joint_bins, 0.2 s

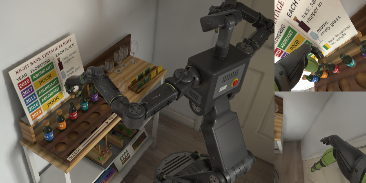R joints 104 79 -63 129 -96 104 -119, 364 -330 331, 0 0 -100, 96 -27 0, 96, tips 15 -12 123, 21 106 124, 4 106 125, -13 107 122, -28 104 102. L joints 104 103 -95 104 61 -59 28, 401 614 204, 10 19 -98, -90 -39 -17, 21, tips 15 -29 124, 24 -63 125, 6 -65 126, -10 -43 56, -22 -42 51. Torso joints 431. Base. Camera -748 1101 1256, 60 -47 -65, -59 -81 4

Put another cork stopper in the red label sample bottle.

128 128 128 128 128 128 128 255 128 128 128 128 128 128 128 128 128 128 128 128 128 128 128 126 129 127 123 125 131 130 15 128 128 128 128 127 128 128 128 128 128 128 128 128 128 128 128 128 128 128
